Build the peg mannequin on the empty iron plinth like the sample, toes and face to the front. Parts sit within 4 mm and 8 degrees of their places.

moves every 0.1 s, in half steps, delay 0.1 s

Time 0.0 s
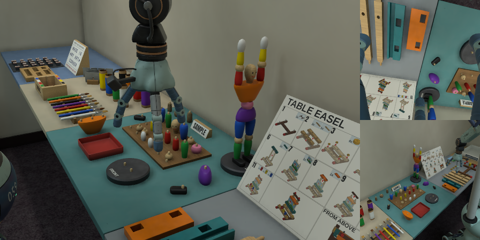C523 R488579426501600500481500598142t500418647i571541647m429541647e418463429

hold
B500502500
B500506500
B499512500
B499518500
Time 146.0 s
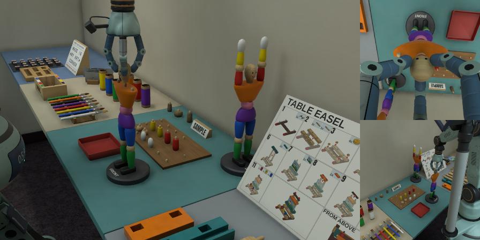C523 R465565489500600500491500600031t500479647i521512646m479513647e391458475

R500508500
R500508500
R500508500
R500508500
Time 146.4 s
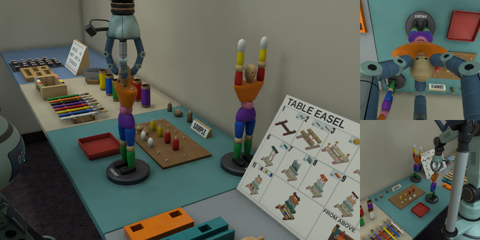C523 R465566489500600500491500600031t500479647i521512646m479513647e392458475

R500508500
hold
hold
hold
Rt500501499i498499499m502499499
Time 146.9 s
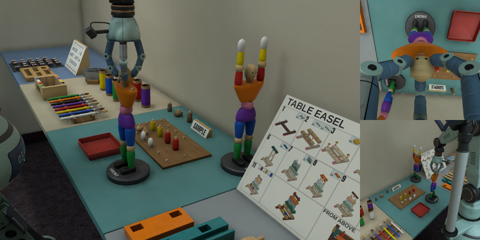C523 R465568489500600500491500600031t500478647i522513646m479513647e393458475

Rt500499500i499500500m501500500
R500498500t500498500i502501500m498501500
Rt500496500i504502500m496502500
Rt500493500i505503500m495503500
Ri503502500m497501500
Rt500497500i501500500
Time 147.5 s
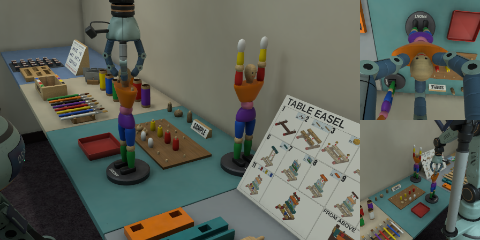C523 R465567489500600500491500600041t500473647i526515647m475515647e393458475

Ri499499500
R500498500
R500494500
R500486500
R500474500
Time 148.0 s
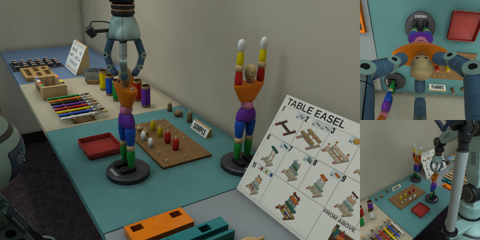C523 R465567489500600500491500600042t500471647i525514647m475515647e393458475

R500466500
R500466500
R500474500
hold
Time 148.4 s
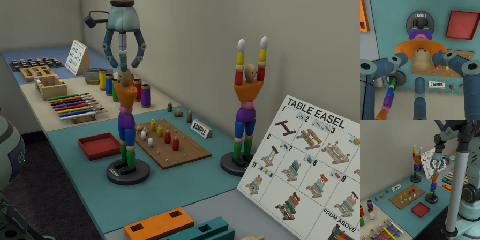C523 R465560489500600500491500600042t500471647i525514646m475515647e389457475

hold
hold
R506484508t500498500i502501500m498501500
R512468521
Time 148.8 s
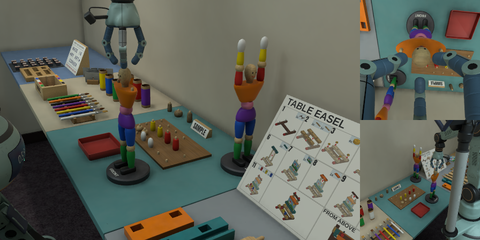C523 R465559489500600500491500600042t500471647i525514646m475515647e389457475

R527478546t500498500
R542502568
R548540580
R548574582
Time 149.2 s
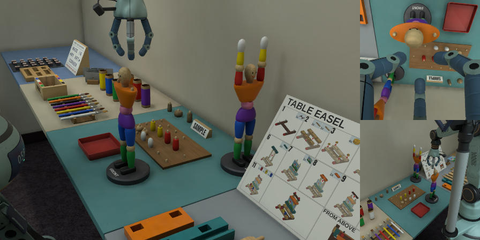C523 R471555498500600499491501600046t500469647i527515647m473516647e394458477

R545596577
R541606569
R537610564
R535612561
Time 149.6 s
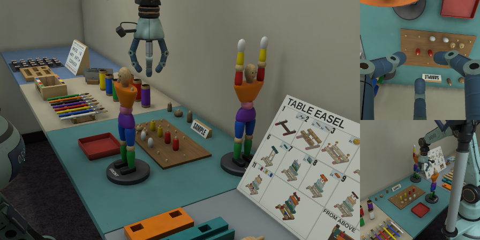C523 R481574514499600499491501600046t500469647i527515647m473516647e412467486

R534614559
R534618559
R533618554
R529614549
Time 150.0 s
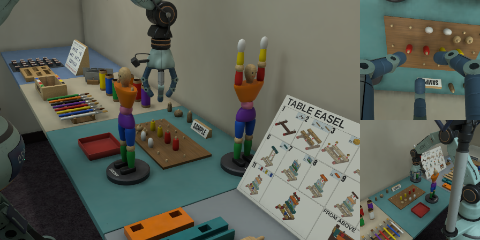C523 R488599527499600499491501600046t500469647i527515647m473516647e428482497

R522604536
R515590526
R507564513
R501540503
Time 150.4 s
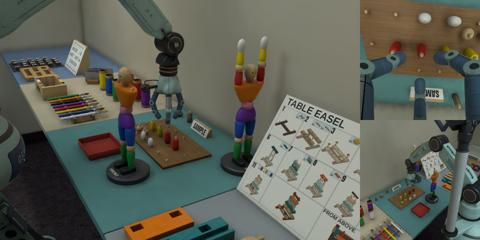C523 R493621536499600499491501600046t500469647i527515647m473516647e439498506

R500518500
hold
hold
hold
R500514500t500505500i496498500m505497500
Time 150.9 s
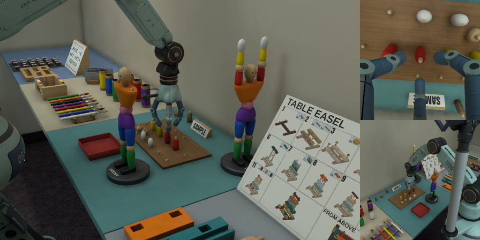C523 R494626536500600500491500600046t500469647i527515647m473516647e441501507

R500528500
R502538501t500505500i496498500m505497500
R502538501t500505500i496498500m505497500
R500532500t500505500i496498500m505497500
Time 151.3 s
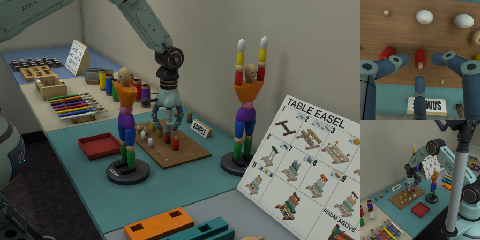C523 R494631537500600500491500600037t500474647i524514647m477513647e442505508

R500522500t500505500i496498500m505497500
R498512499t500505500i496498500m505497500
Rt500505500i496497500m505497500
Rt500505500i496497500m505497500
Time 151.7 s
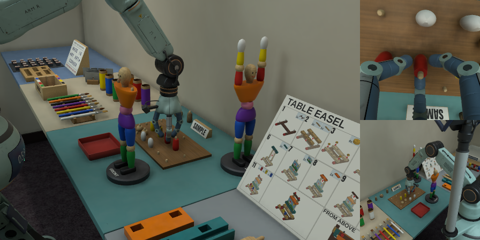C523 R494637537500600500491500600026t500480647i519511647m482510647e444508509

Rt500505500i496497500m505497500
Rt500503500i495498500m501499499
Rt500502499i499500499m503498498
R500500500t500505497i495497497m508496496
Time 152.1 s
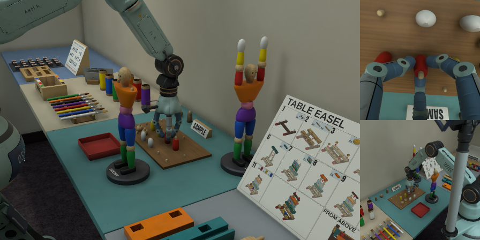C523 R494637537500600500491500600018t500484647i516509647m485508648e444508509

hold
Rt500504498
Rm507496497
Rm506496497
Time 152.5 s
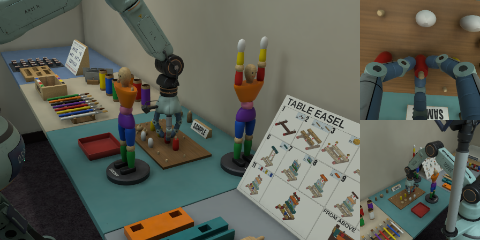C523 R494637537500600500491500600017t500484646i516509646m486508647e444508509

hold
hold
R500484500
R500466500
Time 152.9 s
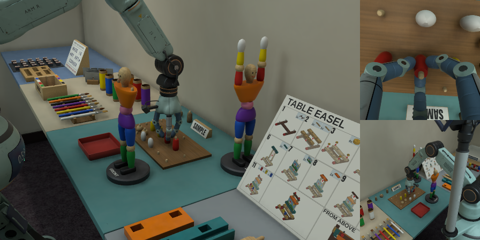C523 R494636537500600500491500600017t500484646i516509646m486508647e444508509

R497438495500498500500
R495414488500496500500
R493392475500492500500
R489380463500488500500
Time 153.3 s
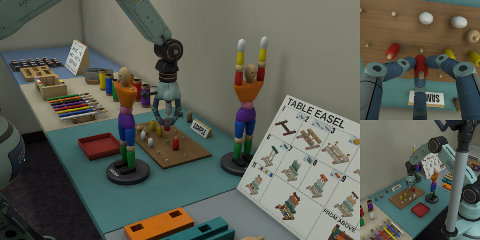C523 R493621535500600500489500599017t500484646i516509646m486508647e440499506

R484376449499486502500t500505498i494497497m507495496
R483380440499484502500i493497497m508495496
R481384433499482502500t500506498i493496497
R478386428499480502500
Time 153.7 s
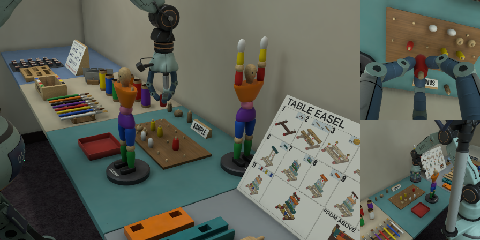C523 R490595523500600500478500598017t500484646i515509646m486508647e428481496

R479390426499480502500
R480392424499480502500
R477396419497480501500
R473402412497480501500
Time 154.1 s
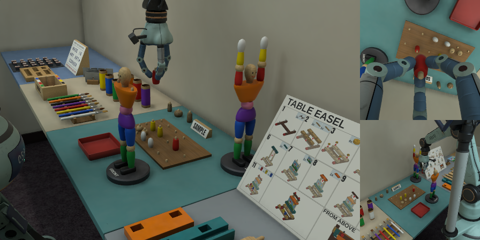C523 R485571507500600501464500593017t500484647i515509646m486508647e414468485

R463428403499484502500
R452454397499486502500
R452494414500490500500
R461528438498494499500
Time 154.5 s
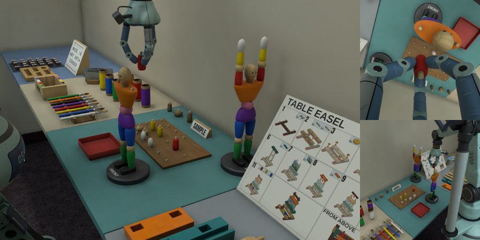C523 R476557487500600501453499588017t500484647i515509646m486508647e398460476

R478538464t500505498i494497498m507496497
R492532485t500504498i495497498
R499518497m506497498
R500506500
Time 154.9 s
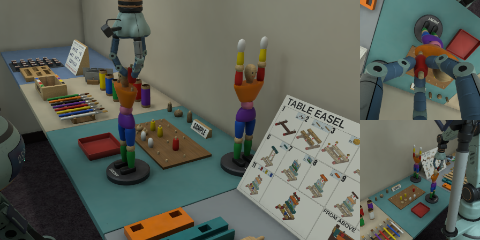C523 R471564480500600500452500588017t500484647i515509647m486508647e395459474

hold
hold
R500502500
R500506500
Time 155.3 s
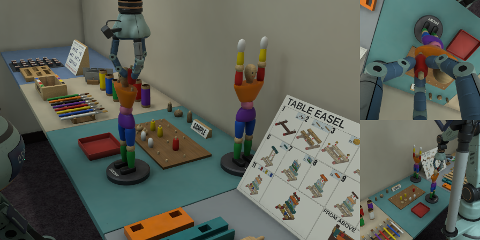C523 R471564480500600500452500588017t500484647i516509647m486508648e395459474

R500508500
R500510500
R500510500
R500508500
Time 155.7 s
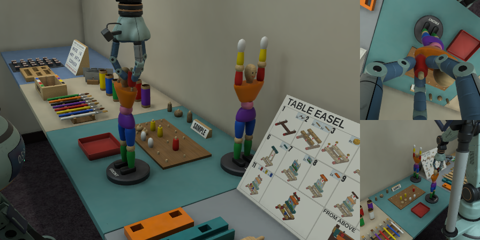C523 R471566480500600500452500588017t500484647i516509647m486508648e396459474

R500508500
R500508500
R500508500
R500508500
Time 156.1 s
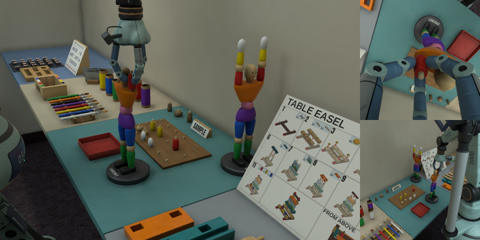C523 R471568480500600500452500588017t500484647i516509647m486508648e397459474

R500506500
R500504500
hold
hold
